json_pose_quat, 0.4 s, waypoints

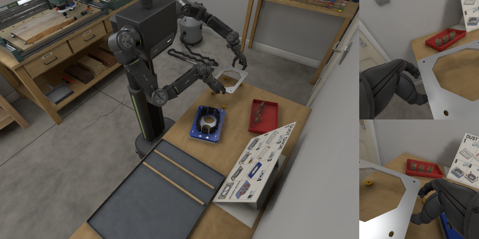R 408 157 943, 2 41 -91, 99 -12 -4, 49, tips 8 9 104, 16 72 105, 5 70 105, -8 34 54, -18 33 49. L 406 404 944, 2 -41 -91, -99 -12 4, 49, tips 8 -10 104, 17 -73 105, 5 -70 105, -8 -34 54, -18 -33 49. Base. Camera 831 -752 1873, -40 48 -78, 80 59 -5
{"right": {"position": [0.408, 0.157, 0.943], "rotation": [0.154, -0.733, -0.646, -0.146], "gripper": 0.049, "thumb": [0.008, 0.009, 0.104], "index": [0.016, 0.072, 0.105], "middle": [0.005, 0.070, 0.105], "ring": [-0.008, 0.034, 0.054], "little": [-0.018, 0.033, 0.049]}, "left": {"position": [0.406, 0.404, 0.944], "rotation": [0.153, 0.735, -0.645, 0.145], "gripper": 0.049, "thumb": [0.008, -0.010, 0.104], "index": [0.017, -0.073, 0.105], "middle": [0.005, -0.070, 0.105], "ring": [-0.008, -0.034, 0.054], "little": [-0.018, -0.033, 0.049]}, "base": [0.000, 0.000, 0.000]}

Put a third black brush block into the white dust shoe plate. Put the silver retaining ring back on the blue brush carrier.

{"right": {"position": [0.407, 0.160, 0.951], "rotation": [0.156, -0.730, -0.649, -0.148], "thumb": [0.013, 0.008, 0.105], "index": [0.020, 0.071, 0.106]}, "left": {"position": [0.406, 0.401, 0.951], "rotation": [0.157, 0.732, -0.647, 0.146], "thumb": [0.014, -0.009, 0.105], "index": [0.020, -0.071, 0.105]}}
